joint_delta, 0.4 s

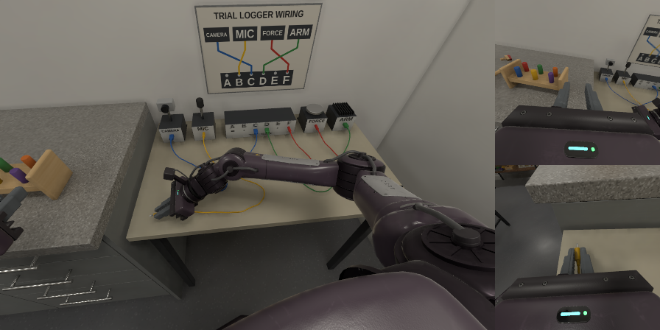R joints 52 36 -72 94 -37 -1 -127, 518 60 44, 21 79 -58, 97 -26 0, 10. L joints -26 54 28 143 -27 -31 -107, 506 263 276, 95 -20 -23, -20 -98 1, 29. Torso joints 685. Base. Head -26 48. Camera 126 -34 595, 60 -30 -74, -44 -90 0

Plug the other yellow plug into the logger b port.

R482582547591528409596490 B500500500 E501500
